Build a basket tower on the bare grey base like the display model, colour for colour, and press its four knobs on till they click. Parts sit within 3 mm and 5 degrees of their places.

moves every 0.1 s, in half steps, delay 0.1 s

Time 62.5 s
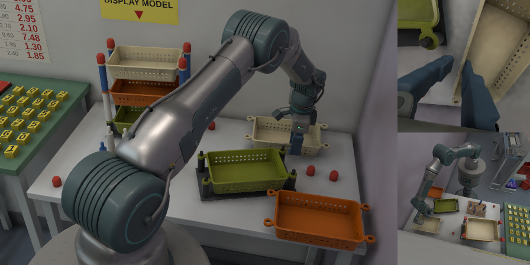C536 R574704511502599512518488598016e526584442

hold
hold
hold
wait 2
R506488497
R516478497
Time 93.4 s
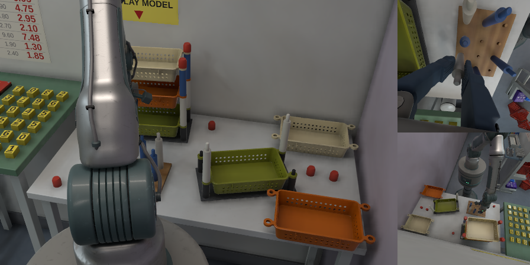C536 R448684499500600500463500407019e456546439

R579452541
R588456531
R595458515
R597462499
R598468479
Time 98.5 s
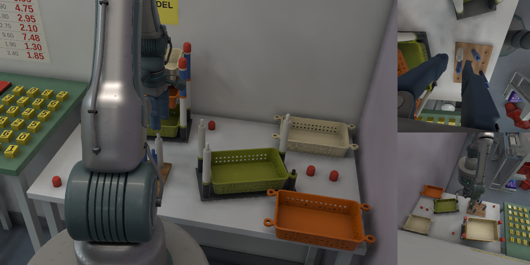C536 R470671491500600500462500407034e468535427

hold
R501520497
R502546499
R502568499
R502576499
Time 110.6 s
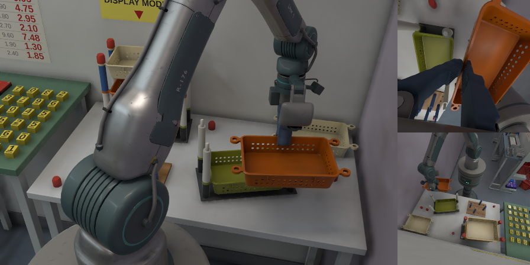C536 R550658461501599487497487401004e505535412

R444452581498488502500
R456464594498488502500
R466476599500488502500
R474492593500490500500
R483504577500492500500
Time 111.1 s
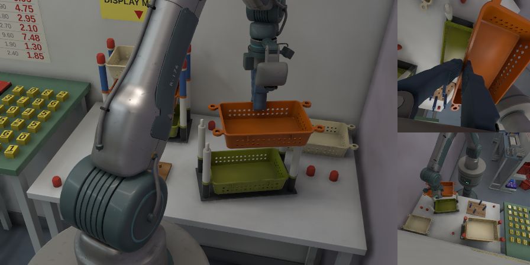C536 R537649484501599485508485402004e497536420

R490516549
R496522524502498500500
R497514506
hold
hold
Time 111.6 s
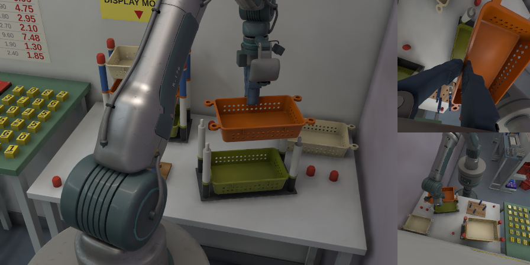C536 R535653494502599485511485402004e497543429

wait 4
R500498498
hold
R500496496
hold
hold
R485514508498500500500
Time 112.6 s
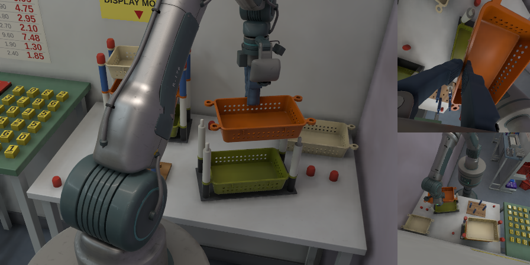C536 R536653494502599485511485402004e497543428

R472530515496500500500
R476544514
R489548507498500500500
R498544502
R500534498
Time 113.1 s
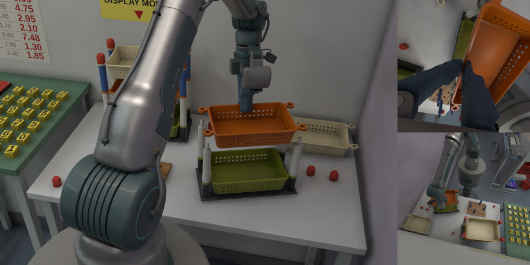C536 R532662496502598483511483402004e497547434

R500524498
R498520498
R498516498
R500516498
R500516498502500500500
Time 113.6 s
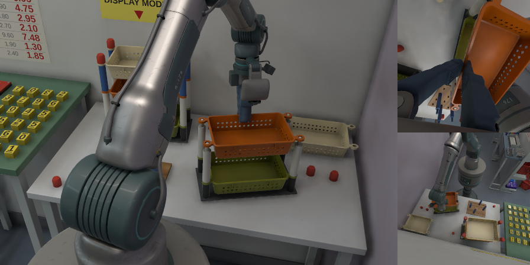C536 R532669497502598483511483402004e498551436

R500516498
R498508498502500500500
hold
hold
hold
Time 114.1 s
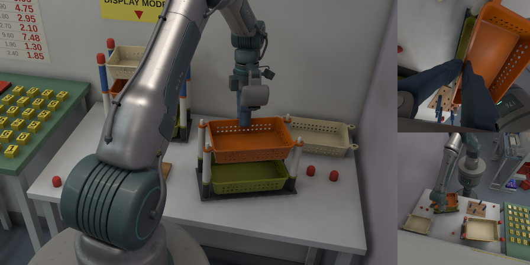C536 R532673497502599484511484402005e499552437

R500498496500500500518
hold
R498496496
hold
hold
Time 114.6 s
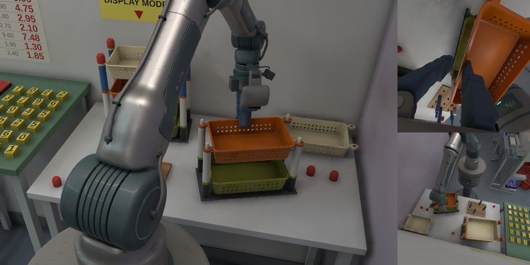C536 R532673496502599484511484402024e499551437

hold
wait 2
R500478496
R498458496500500500509
R492448495502500500500
R480450496
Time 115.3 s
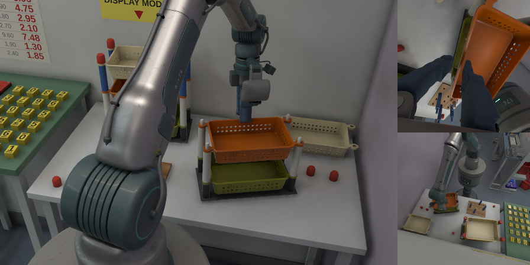C536 R532667496502599484511484402025e498549435

R454456497502502500500
R428462496504504498500
R408470495506504499500
R398480495506506501500
R394490495506506503500
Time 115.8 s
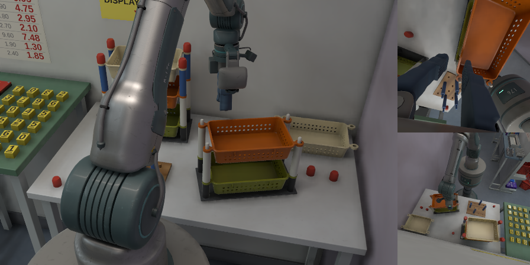C536 R515658495502599488508488401033e489540429

R392496494506506502500
R392502493506506500500
R394506495506506500500
R396514496506506502500
R396518495508506502500
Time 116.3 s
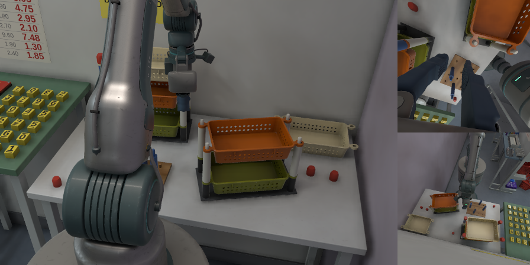C536 R486658494502600494502494400033e476534425

R398526494506506502500
R404534494506506502500
R420546495506506504500
R440550495
R466546497502502502500
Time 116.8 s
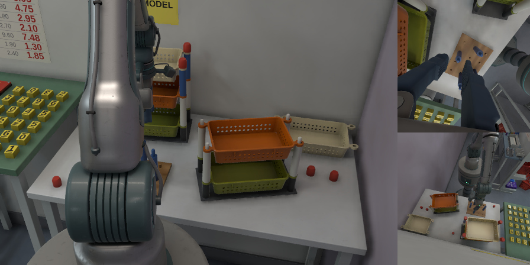C536 R462668493501600499497499400033e465535427

R486538496
R498520496502500502500
hold
hold
hold
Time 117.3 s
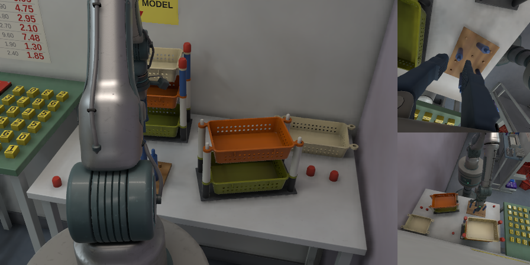C536 R458675493500600500497500400033e462538431

R502520500
R502546500
R502568500
R500574498
R500568496
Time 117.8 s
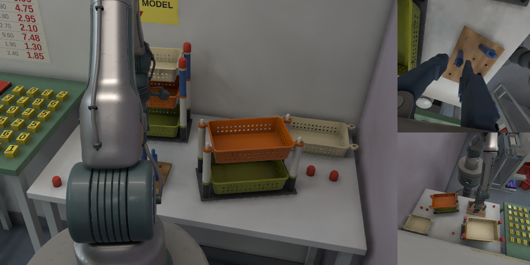C536 R459686493500600500497500400033e462543436

R500552498
R502532498
R502518498500500500477
R502506500
R500500502
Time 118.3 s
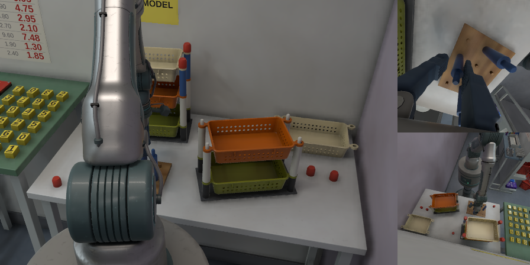C536 R459697493500600500497500400033e462551444

hold
hold
hold
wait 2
R502478498
R504454496
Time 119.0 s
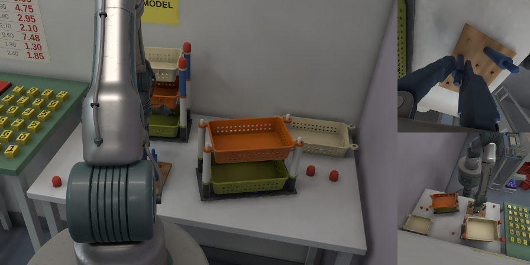C536 R459697494500600500497500400019e462551444

R512428496
R522412493
R538404493
R550404492
R560406492
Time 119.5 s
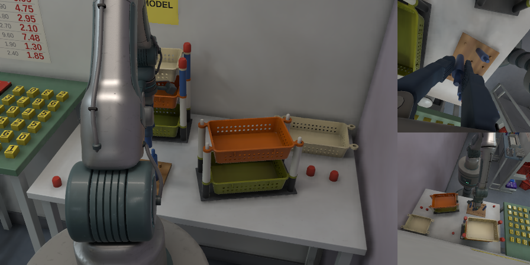C536 R464677493500600500497500400019e465540433

R566410489
R574414489
R578418489
R580422489
R580428487
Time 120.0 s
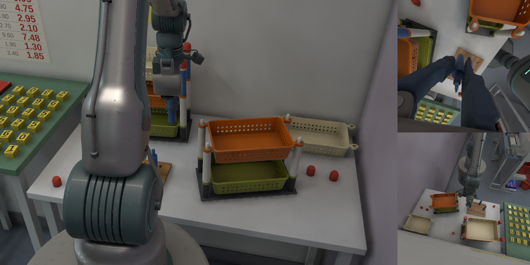C536 R483654491499600500497500400019e473530419

R574440489
R562458490
R540486492
R520506495
R506510498
